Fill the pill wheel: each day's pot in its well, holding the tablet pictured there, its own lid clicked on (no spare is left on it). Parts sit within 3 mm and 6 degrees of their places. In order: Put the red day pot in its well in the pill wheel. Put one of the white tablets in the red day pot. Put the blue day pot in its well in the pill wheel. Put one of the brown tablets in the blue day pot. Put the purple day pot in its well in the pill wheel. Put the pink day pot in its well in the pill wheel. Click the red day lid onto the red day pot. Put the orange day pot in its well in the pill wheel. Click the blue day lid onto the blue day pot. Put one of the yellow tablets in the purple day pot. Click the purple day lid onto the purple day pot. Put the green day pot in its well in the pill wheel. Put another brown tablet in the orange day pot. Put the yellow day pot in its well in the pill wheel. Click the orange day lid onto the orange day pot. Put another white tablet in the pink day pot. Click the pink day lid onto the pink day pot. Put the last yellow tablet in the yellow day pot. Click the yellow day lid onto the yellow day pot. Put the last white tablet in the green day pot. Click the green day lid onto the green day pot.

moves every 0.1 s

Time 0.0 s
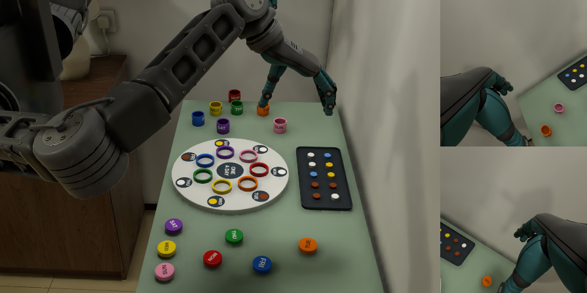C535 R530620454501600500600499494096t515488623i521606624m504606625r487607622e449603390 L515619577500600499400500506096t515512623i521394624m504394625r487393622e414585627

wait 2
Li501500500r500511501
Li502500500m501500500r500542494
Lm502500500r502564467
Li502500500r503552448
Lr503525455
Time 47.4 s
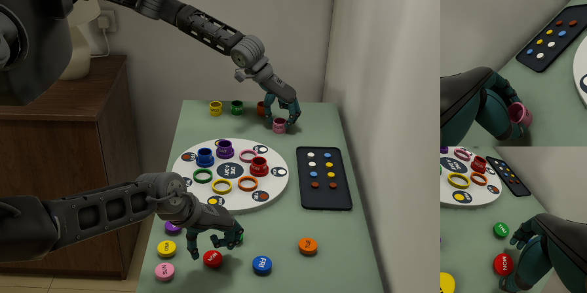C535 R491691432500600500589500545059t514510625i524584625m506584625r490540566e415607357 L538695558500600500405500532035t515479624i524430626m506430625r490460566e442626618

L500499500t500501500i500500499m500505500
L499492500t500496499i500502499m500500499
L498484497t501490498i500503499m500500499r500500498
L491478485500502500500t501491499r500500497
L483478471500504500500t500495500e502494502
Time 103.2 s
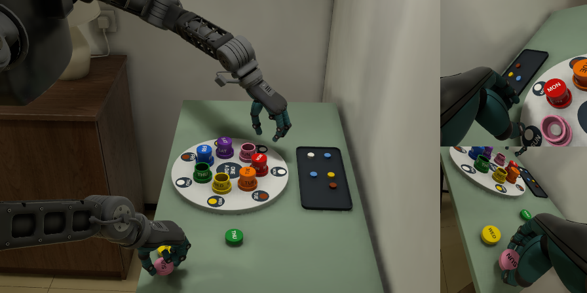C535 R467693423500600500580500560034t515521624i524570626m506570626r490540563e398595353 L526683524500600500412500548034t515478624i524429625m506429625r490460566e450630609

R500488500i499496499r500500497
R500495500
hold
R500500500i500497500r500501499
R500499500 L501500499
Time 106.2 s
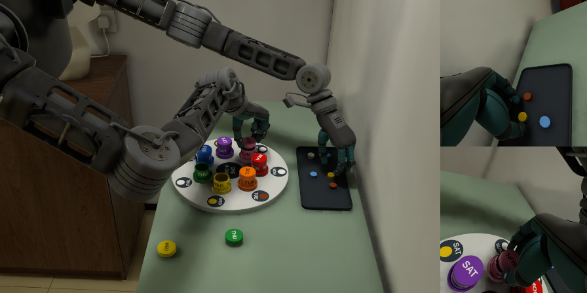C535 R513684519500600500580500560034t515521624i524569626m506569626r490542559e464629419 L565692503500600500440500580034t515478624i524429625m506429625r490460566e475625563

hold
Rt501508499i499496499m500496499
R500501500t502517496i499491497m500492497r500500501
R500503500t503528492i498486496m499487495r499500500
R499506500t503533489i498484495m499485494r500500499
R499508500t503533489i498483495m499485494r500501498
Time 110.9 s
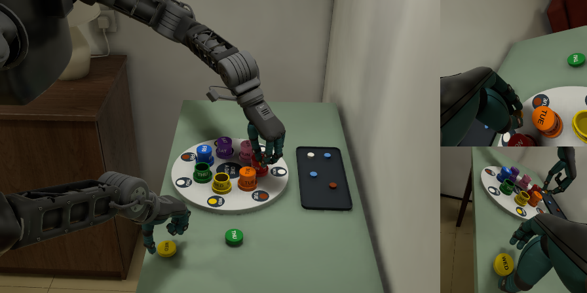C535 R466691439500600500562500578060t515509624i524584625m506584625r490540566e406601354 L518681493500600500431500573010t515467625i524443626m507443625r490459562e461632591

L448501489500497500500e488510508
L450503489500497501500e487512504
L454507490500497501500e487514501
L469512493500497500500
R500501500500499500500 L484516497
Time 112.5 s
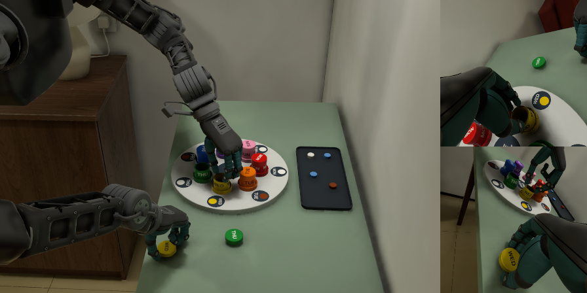C535 R467698439500600500562500579044t515517624i524576625m506575625r490540566e409604355 L496687488500600500427500569025t515474625i524434626m507435625r490459562e454640593

Rt500504500i500495500m500496500 L505485501i500497499r500501503
Rt500504500i500495500m500496500 L519485503
Rt500504500i500495500m500496500 L530490505
Rt500499500i499500500m500496500 L529498505i500501500
R500499500t500501500i499499500m499500500 L520504504
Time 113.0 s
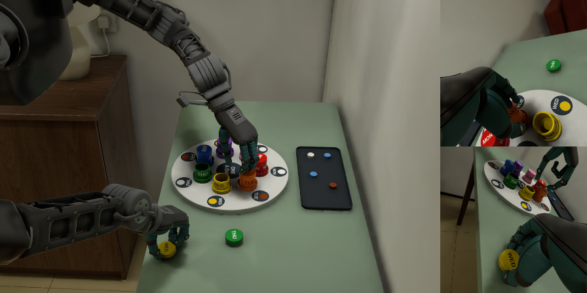C535 R467698439500600500562500579035t515520625i524570626m506569625r490540566e409604355 L506682490500600500427500569035t515478625i524428625m507429625r490460566e457636592

R499494500t501506499i499497499m500499499r500500499 L509505501
R500488500t501509498i500496499r500500497 L503503500
R500483500t500508499m500498499
R500482500t500506499r500500497
R500487500r500500497
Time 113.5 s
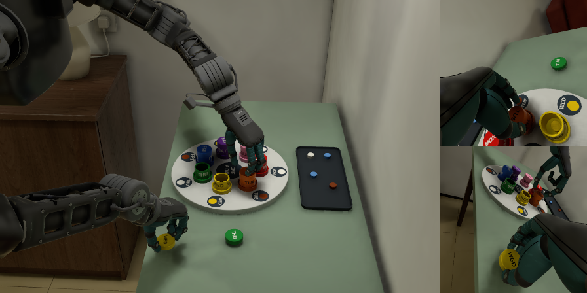C535 R466693439500600500562500579034t515521624i524570625m506570625r490540563e407601354 L509683490500600500427500569035t515478625i524429625m507429625r490460566e458636592

hold
Rr500501497
hold
L499500499t500505500i500495500m500495500
L494501491500503500500t500513500i500487500m500487500
L488503481500506500500
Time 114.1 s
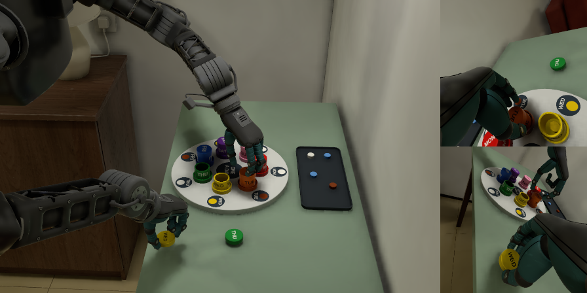C535 R467691439500600500562500579034t515521624i524570625m506570625r490541559e406600354 L508683489500600500428500570044t515483625i524424625m507424625r490460566e458637591

L485504476500506500500
L486504477500505500500e505503486
L491503486
L498502495
L500510501
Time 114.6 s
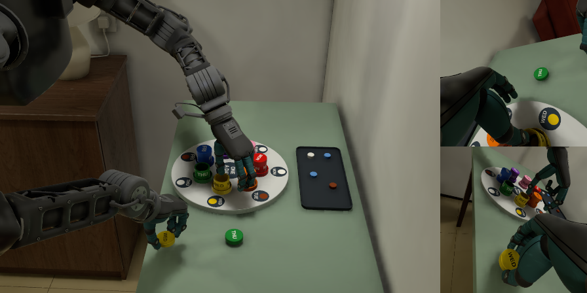C535 R467691439500600500562500579034t515521624i524570625m506570625r490541559e406600354 L502685480500600500433500575060t515491625i524416625m507416625r490460566e460638586

L500519501
L499521500
L500517499
L500510500
L500504500
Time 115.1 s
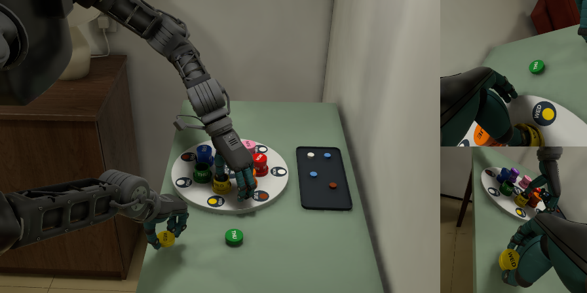C535 R467691439500600500562500579034t515521624i524570625m506570625r490541559e406600354 L503693480500600500433500575061t515492625i524416625m507416625r490460566e458641585

L500504502t500499500
L501504502
L502504503t500498500
L502504504
Lt498497499
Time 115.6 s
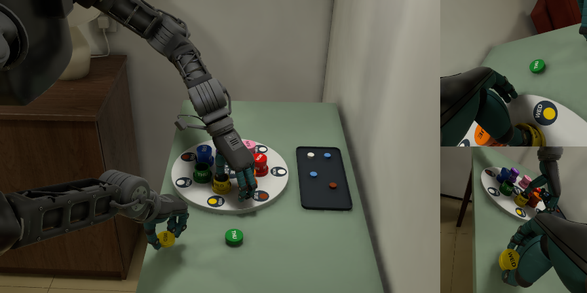C535 R467691439500600500562500579034t515521624i524570625m506570625r490541559e406600354 L503693481500600501433499575061t517492625i524416625m507416625r490460566e458640585

L501502503
L501498502t496497499
L500490501t497498500
L500479500t499500501
L502474502t501501501
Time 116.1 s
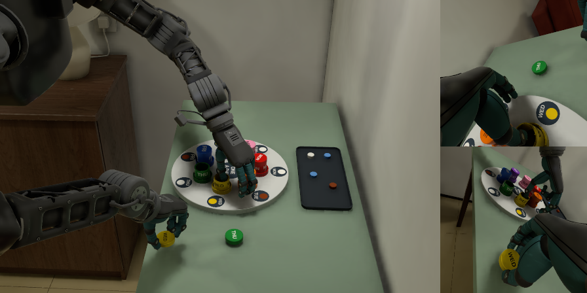C535 R466691439500600500562500579034t515521624i524570625m506570625r490541559e406600354 L503689481500600500433500575058t514489624i524416625m507416625r490460566e458639586

Rt502506499i499495499 L508480509
L513490516t501501500
L513496517
L509498512
L505499506
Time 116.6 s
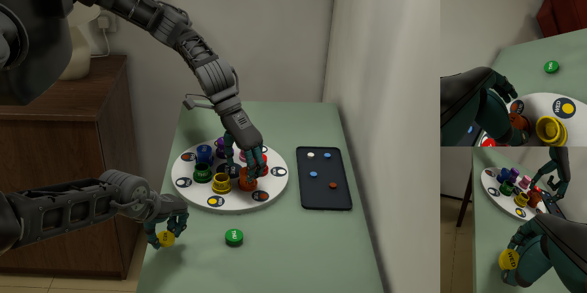C535 R467691439500600500562500579034t516521624i524570625m506570625r490541559e406600354 L508683487500600500433500575060t515491624i524416625m507416625r490460566e459636590

hold
hold
hold
R501492501500501500500 L506497505t500488500i500512500m500512500
R503483505500502500500t500506499m501498500 L515495511
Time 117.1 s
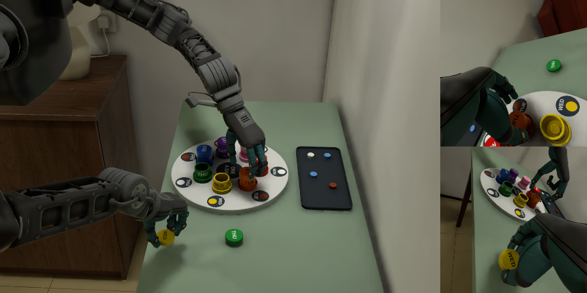C535 R467688439500600500562500578034t516521624i524570625m506570625r490541559e406600354 L510682489500600500433500575049t515486625i524422626m507422626r490460566e459635591

R511480518500502500500 L527495521t500489500i500511500m500511500
R519483532500502500500 L536497529t500497499i499502499m500502499e505485512
R525488542e541522514 L542499534t500498500i500502500m500502500
R527494545500502500500e546524519 L545499535t500499500i500502500m500502500
R527498544e546526524 L544501534t500496500i500503500m500504500r500500497
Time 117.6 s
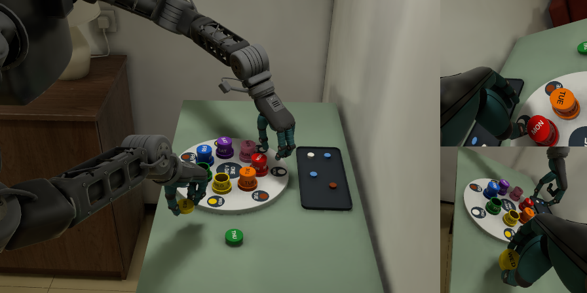C535 R478682457499600500565500576034t515521624i524570625m507570625r490541559e421608359 L530681504500600500433500575034t515478624i524429625m507429625r490460566e462628596

R526500545500502499500e544526528 L543501534t500498500i500501500m500501500r500500501
R526500545500502499500 L543503534t500499500i500499500m500499500r500500501
R527500545500502499500 L543505534501500500500t500501500
R526501543500502500500 L540513531
R524502541 L533521526
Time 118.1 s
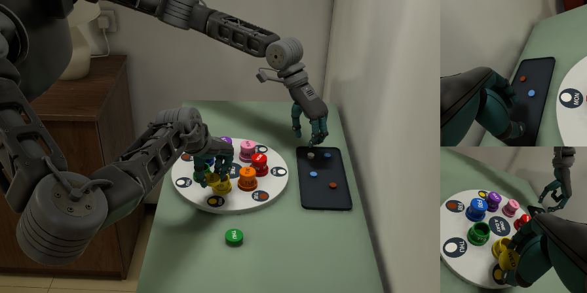C535 R491682480500600500568500574034t515521624i524570625m507570625r490541559e442620376 L552685522500600500433500575033t515477624i524429625m507429625r490460566e465625594

R517504531500501500500 L520526516500500500500
R511505520500501499500 L508524506
R505504508 L501515500
R501502502
L500500500
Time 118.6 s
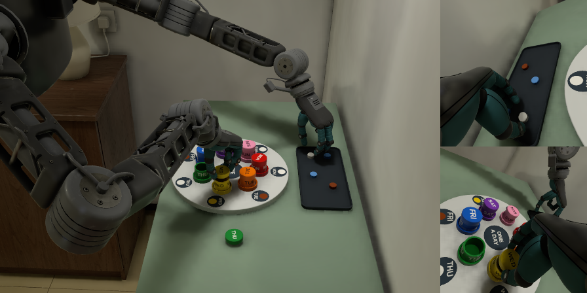C535 R496684488500600500568500573034t515521624i524570625m507570625r490541559e449624385 L556693524500600500433500575033t515477624i524429625m507429625r490460566e466627590

hold
Rt500509499i499494499m500496499
R500502500t501519496i499490498m499492497
R500504500t502530491i498484496m499486495r500501499
R500506500t503533489i498483495m499485494r500501498
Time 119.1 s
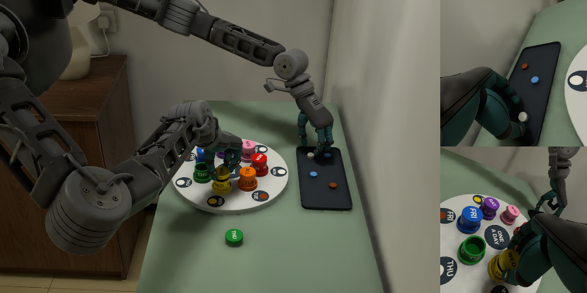C535 R496685488500600500568500573032t514522624i524569625m506569625r490542559e449624385 L555693525500600500433500575033t515477624i524429625m507429625r490460566e466628590

R500508500t504533489i498482495m499485494
R500510500r500501498
R499512499
R499513498
R498516498
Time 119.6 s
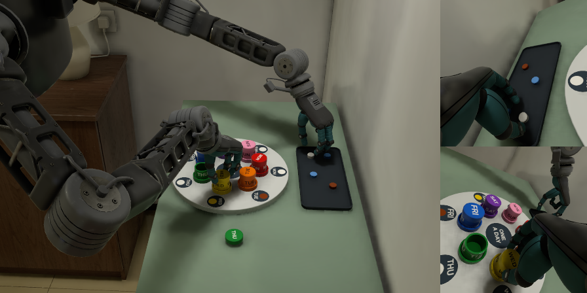C535 R496688488501600501568499573031t514522624i524568625m506568624r490543556e448626385 L556693524500600500433500575033t515477624i524429625m507429625r490460566e466627590

hold
hold
R498508498e501499500
R499502498
R499502498
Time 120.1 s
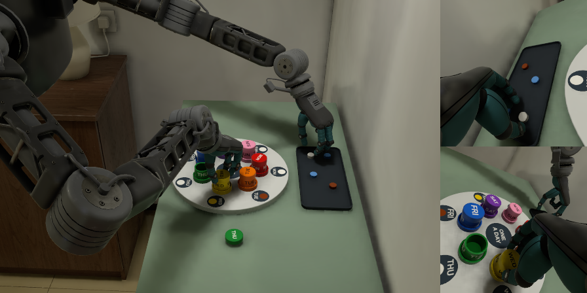C535 R496687488500600500568500573031t514521624i524568625m506567624r490543556e449625385 L556693525500600500433500575033t515477624i524429625m507429625r490460566e466628590

R499502499
hold
hold
Rt503526493i498488497m500489497 L500506500t500495500i500504500m500505500
R500501499t501509498i499496499m500496499 L500512499
R500500499t500499500i500501500m500501500 L499515499i500505500m500505500
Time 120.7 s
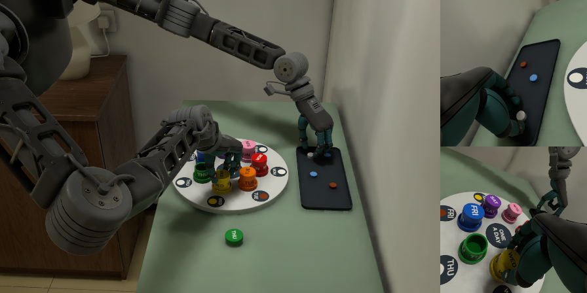C535 R496687488500600500568500573032t514521624i524568625m506568625r490543556e449625385 L556695524500600500433500575027t515474624i524432625m507432625r490460566e466628589

R500498499t500497500i500503500m500503500 L499513500t500496500i500505500m500505500
R500493496t500495500i500505500m500505500 L500508501t500496500i500505500m500505500
R501487491500501500500t501487500i500517500m500516500r500498504 L500503500i500505500m500505500
R505487477500505500500t501489500i500514500m500513500r500497506 Lt500496500i500505500m500505500
R507490463500508500500t501493500i500509500r500497507 Lt500496500i500505500m500505500
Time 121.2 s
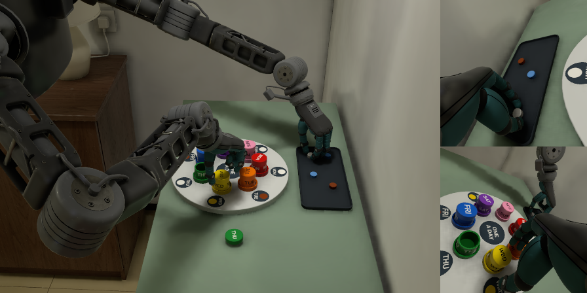C535 R497683481501600500572500570060t515509624i524584626m506583625r490541561e447622382 L556698525500600500433500575013t515468624i524440625m507440625r490460566e466630588

R507495453500510501500t500499500r500499506 Lt500496500i500505500m500505500
R508498451500511501500t500501500 Lt500501500i500505500m500506500
R508501451500511500500e476485475 Lt500497499i499501499m500501499
R508504452500511500500e477485478 Lt500495499r500500498
R508512455499510500500 Lr500500497
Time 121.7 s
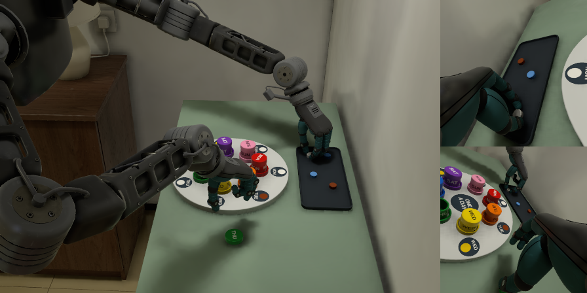C535 R501683456500600500584500555060t515509624i524584626m506584625r490540565e434615368 L555698524500600500433500575011t515467624i523441625m507442625r490460565e466630588

R507518462499510500500
R503521478500508500500 Lt501497499i500502500m499502499r500499498
R501520491500506500500 L500499500
R500513499500503500500 L500491500
L499480500
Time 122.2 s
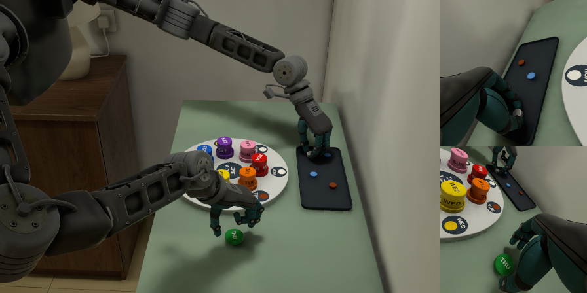C535 R502691448500600500589500545060t515509624i524584626m506584625r490540565e429617366 L555696524500600500433500575010t515467624i524441626m506442625r490459563e466629588

L491469497
L479464493500499500500
L465469488500498500500e489491527
L455480484e486494526
L449491481499498501500
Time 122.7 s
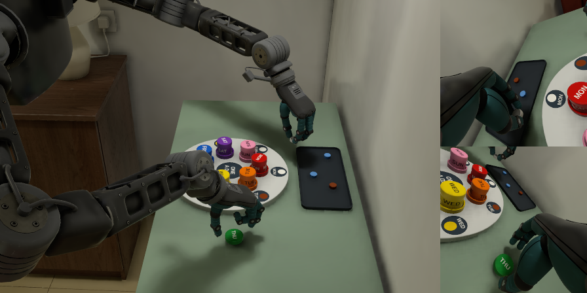C535 R502691448500600500589500546060t515509624i524584626m506584625r490540565e429617366 L542682520501600500432500573010t515467624i524441626m506443625r490459563e461625600

L448497481
L448499481500499500500t499497499m500501500r500500499
L448499481500499500500
L448499481500498501500
L448500481499498501500
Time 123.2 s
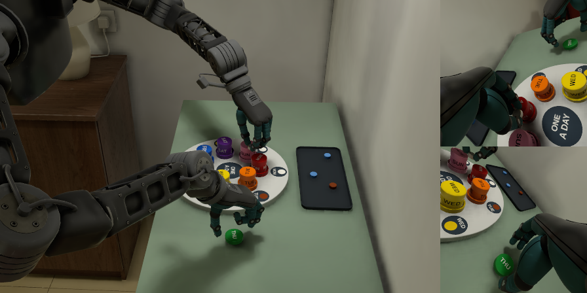C535 R502691448500600500589500546060t515509624i524584626m506584625r490540565e429617366 L512681509500600500429500571010t514467624i524441626m506442625r490459562e453629606

L449500481e489509503
L449501482500499500500e490510500
L450504482500498500500e490513497
L453508482
L467512488500499501500
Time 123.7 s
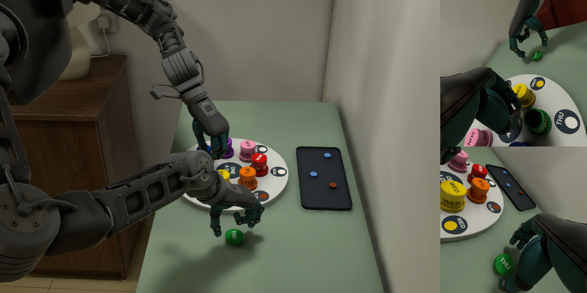C535 R502691448500600500589500546060t515509624i524584626m506584625r490540565e429617366 L487684500500600500428500569010t514467624i524441626m506442625r490459562e447635606

L483515493
L494511498
L498504499500500500500
hold
hold
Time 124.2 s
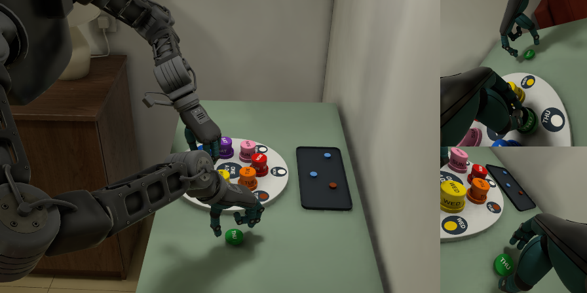C535 R502691448500600500589500546060t515509624i524584626m506584625r490540565e429617366 L484687499500600500427500569010t514467624i524441626m506442625r490459562e445638605

R500507500t500505500i499496500m501495501 L501500501t500499500i500501500m500501500
R500514500 Lt499500500i500501500m500501500
R499516500t500505500i500496500 L501500501t500502500i500498500m500498500
R500514499t500504500i500495500m500495500 Lt500504500i500495500m500495500
R500509499t500504500i500495500m500494500 Lt501511500i500489500m500487500r500500501
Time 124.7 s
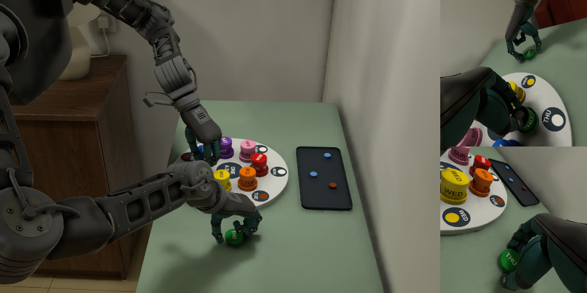C535 R502697448500600500589500545050t515514624i524580626m507578626r490540565e429619367 L484687499500600500427500569014t514469624i524439626m506440625r490459562e445638605

Rt500504500i500495500m500494500 L501499500t501521500i499483500m500478500r500501503
Rt500504500i500494500m500494500 L502495501t501519500i500481500m500481500
Rt500504500i500494500m500494500 L505490501i500485500m500486500r500501503
Rt500504500i500494500m500494500 L514490503r500500502
Rt500504500i500494500m500494500 L522493505
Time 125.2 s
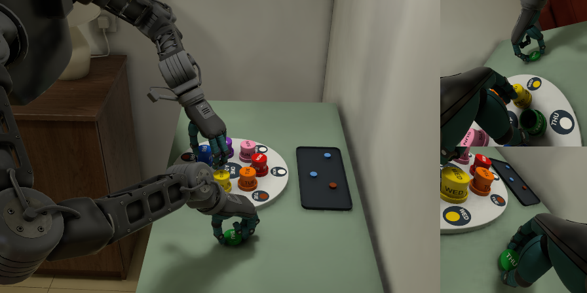C535 R502698448500600500589500545035t515519625i524570626m507569626r490540566e429619367 L488684500500600500427500569059t515490624i524416626m506416626r490460566e447637605

Rt500499500i500494500m500500499 L522497505
R500499500t500503500i500498500m500498499 L517498503
R500494500t500508499i500498499m500496498r500500498 L509500501
R500488500r500500497
R500483500
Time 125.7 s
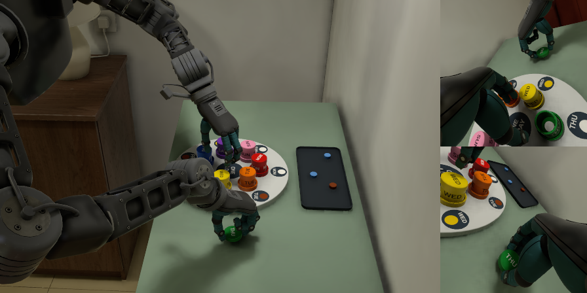C535 R502695448500600500589500546034t515519625i524569626m507568625r490540563e429619367 L494683501500600500427500569060t515491624i524416626m506416626r490460566e449635605

R500482500t500506499i499497499r500501497
R500488500
hold
R500499501
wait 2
Rt501507499r500500499
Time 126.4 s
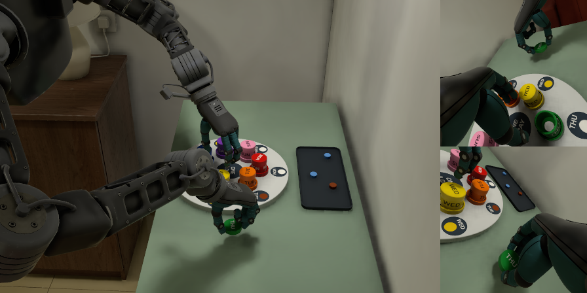C535 R502690448500600500589500545034t515519625i523568625m507568625r490541561e429617366 L494683501500600500427500569060t515491624i524416626m506416626r490460566e449635605

R500495500 L502498506500497500500t500495500i500504499m500505499
R500486500500498500500 L505496515500493500500
R498478508500497500500e504490498 L508492528500490500500t500498500i500499500m500501500
R492473522500496500500m499496499e509493502 L512488541500490500500t500494500i500501500m500501500r500500499
R487476536500496500500e514502508 L515486551500489500500t500499500r500500501
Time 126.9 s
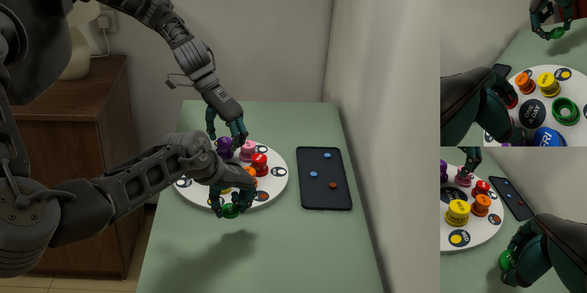C535 R500681453500600500587500549034t516519625i523569625m506568625r490541560e431614366 L498679514500600500418500558051t515485624i524418625m506419625r490460566e445631612

R484484545500496500500r500501499e519510515 L517485554500489500500t500496500i500504500m500503500r500500499
R482492549500497500500t500508499e522516521 L517486554500489500500t500502500i500501500m500501500r500500501
R482497550500497500500e524518525 L517485554500490500500
R481500551500496500500 L516485554501489500500
R481501550500496500500 L516485553501489500500
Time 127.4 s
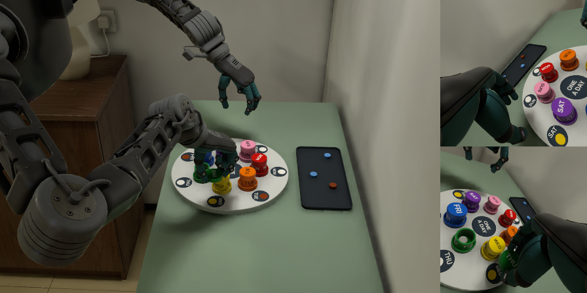C535 R491678479500600500583500555034t515520625i523569625m506568625r490542559e442622377 L507671543500600500408500540050t515486624i524420625m506421625r490460566e435616627

R482503549500496500500 L515487545500490500500
R482507548500496500500 L511491535500493500500
R485511538500497500500 L507494521500496500500
R491515523500498500500e507510519 L503497509500498500500
R497513509500498500500
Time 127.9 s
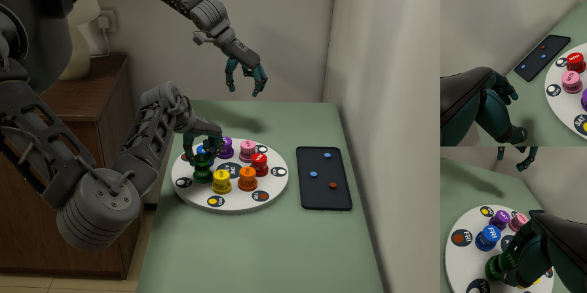C535 R484682498500600500581500559034t515520625i523569625m506568625r490542559e450631392 L511667556500600500405500532051t515486624i524420625m506421625r490460566e429607632

R499507502
hold
hold
L500500500
R501501500t500516497i500493499m500492498
R501503501t501526493i499488497m500487496
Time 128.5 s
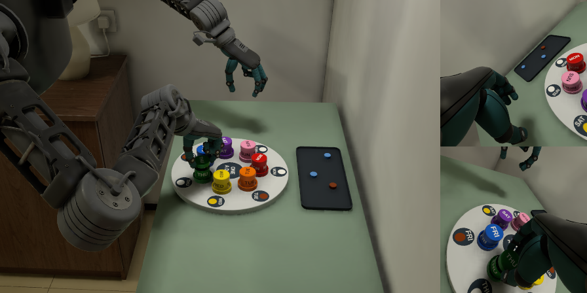C535 R484684498500600500580500560033t515520625i524568625m506567626r490542559e450631393 L511667556500600500405500532051t515486624i524420625m506421625r490460566e429607632

R501505501t502534488i498483495m500483493r500500499
R500506500r500501498
R499509500t503533489i497483495m499482493r500501497
R499511499
R499512499
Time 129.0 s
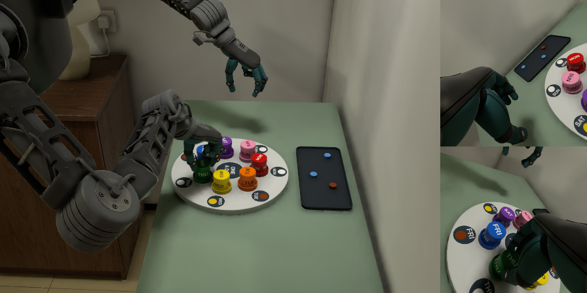C535 R484687499500600500580500560031t515521624i523568625m506567625r490543556e449633393 L511667556500600500405500532051t515486624i524420625m506421625r490460566e429607632

R498515498
R498516498
hold
R498511498
R498504498
R498501498
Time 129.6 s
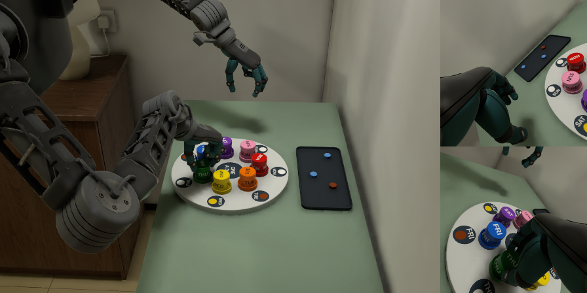C535 R484687499500600500580500560031t514520624i523567625m505565625r490543556e449633394 L511668556500600500405500532051t515486624i524420625m506421625r490460566e429607632

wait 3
R499502499t503526493i499487496m500488495
R500501499t501509499i500496499m500496499
R500500500t500499500i500501500m500501500
R500498500t500497500i499503500m500503500
R499491500t500496500i499505500m500505500
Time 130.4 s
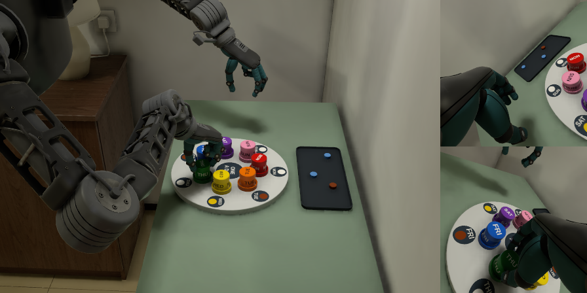C535 R484687499500600500580500560036t515518624i524569625m505568625r490543556e449633394 L511667556500600500405500532051t515486624i524420625m506421625r490460566e429607632

R500480499t500486500i500518500m500517500r500498504
R502467497500501500500t500484500i500521500m500522500r500497506e509486496
R504458494500502500500t500489500i500516500m501517500r500497507
R508456484500502500500i500506500r500499506 L500500500
R513461473500502500500
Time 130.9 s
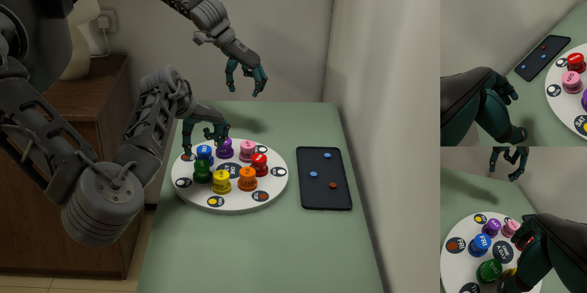C535 R485670496500600500581500558072t515503624i523590626m506590625r490540563e452626390 L511667556500600500405500532051t515486624i524420625m506421625r490460566e429607632

R517472463500503500500t500501500
R520483457r500500501
R522492454500502501500
R522497452500502501500e477479469
R522500453500503500500e477480473
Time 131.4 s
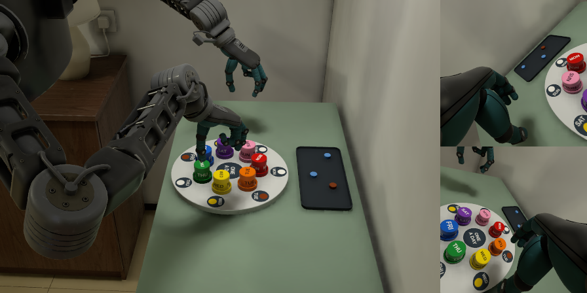C535 R495661473500600500583500555071t515504624i523590626m506590625r490540566e443615374 L511667556500600500405500532051t515486624i524420625m506421625r490460566e429607632

R520500456
R516500466500502500500
R511500476
R506500489
R502501496
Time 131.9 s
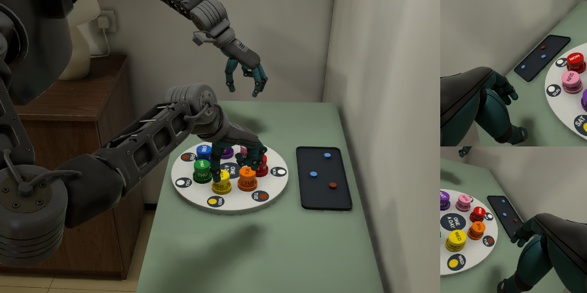C535 R503661458500600500585500553071t515504624i523590626m506590625r490540566e435610366 L511667556500600500405500532051t515486624i524420625m506421625r490460566e429607632

hold
hold
hold
hold
hold
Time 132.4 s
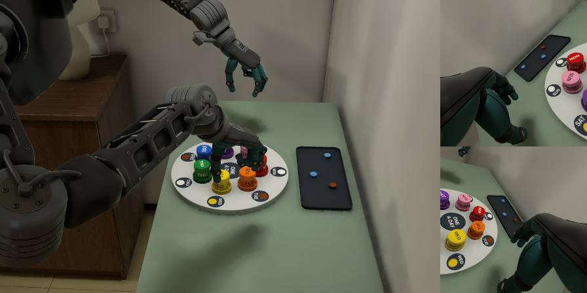C535 R503662458500600500585500553071t515504624i523590626m506590625r490540566e435610366 L511667556500600500405500532051t515486624i524420625m506421625r490460566e429607632

hold
hold
hold
hold
hold
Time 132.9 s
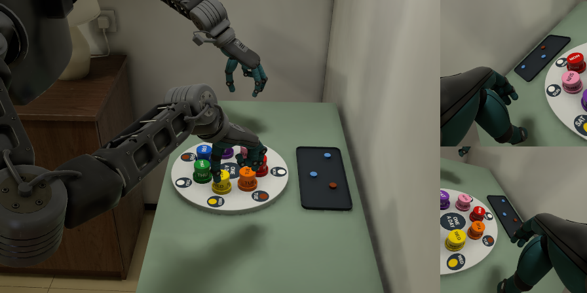C535 R503662458500600500585500553071t515504624i523590626m506590625r490540566e435610366 L511667556500600500405500532051t515486624i524420625m506421625r490460566e429607632

done
